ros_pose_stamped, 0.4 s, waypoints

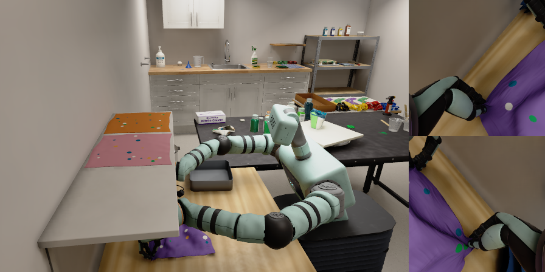R 756 46 794, -3 0 -100, 100 7 -3, 0, tips 13 34 105, 17 45 106, 2 40 106. L 770 249 793, 3 0 -100, -100 5 -3, 0, tips 13 -31 104, 19 -42 105, 2 -41 105. Base. Camera 673 964 1504, -11 -92 -38, -99 11 0
right_pose: {position: {x: 0.7563, y: 0.0457, z: 0.7936}, orientation: {x: -0.682, y: -0.731, z: 0.011, w: 0.013}}
right_gripper: {position: 0.0000}
right_thumb: {thumb_x: 0.0128, thumb_y: 0.0343, thumb_z: 0.1054}
right_index: {index_x: 0.0168, index_y: 0.0449, index_z: 0.1061}
right_middle: {middle_x: 0.0018, middle_y: 0.0398, middle_z: 0.1056}
left_pose: {position: {x: 0.7700, y: 0.2488, z: 0.7930}, orientation: {x: -0.689, y: 0.725, z: -0.011, w: 0.012}}
left_gripper: {position: 0.0000}
left_thumb: {thumb_x: 0.0126, thumb_y: -0.0310, thumb_z: 0.1041}
left_index: {index_x: 0.0189, index_y: -0.0422, index_z: 0.1055}
left_middle: {middle_x: 0.0022, middle_y: -0.0410, middle_z: 0.1055}
base: {forward: 0.0000, left: 0.0000, turn_left: 0.000}

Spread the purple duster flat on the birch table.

right_pose: {position: {x: 0.7343, y: 0.0453, z: 0.8209}, orientation: {x: -0.667, y: -0.745, z: -0.017, w: -0.015}}
right_thumb: {thumb_x: 0.0152, thumb_y: 0.0585, thumb_z: 0.0948}
right_index: {index_x: 0.0165, index_y: 0.0284, index_z: 0.0990}
right_middle: {middle_x: 0.0040, middle_y: 0.0323, middle_z: 0.1014}
left_pose: {position: {x: 0.7439, y: 0.2487, z: 0.8197}, orientation: {x: -0.673, y: 0.738, z: -0.028, w: 0.026}}
left_thumb: {thumb_x: 0.0147, thumb_y: -0.0512, thumb_z: 0.0955}
left_index: {index_x: 0.0156, index_y: -0.0265, index_z: 0.0976}
left_middle: {middle_x: 0.0039, middle_y: -0.0334, middle_z: 0.1012}
